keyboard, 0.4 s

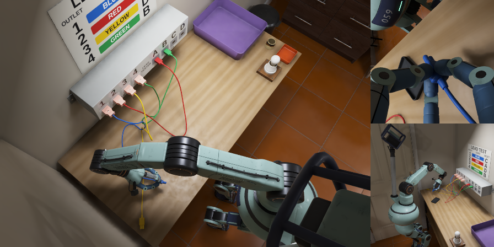R -64 1114 215, 78 61 -14, -60 79 12, 6, tips 0 -8 143, 12 5 145, -12 5 145. Base. Camera 1978, 4 92 39, 100 -4 0

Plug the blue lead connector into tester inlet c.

> d44 r58 w71 i7 q16 j17 z13
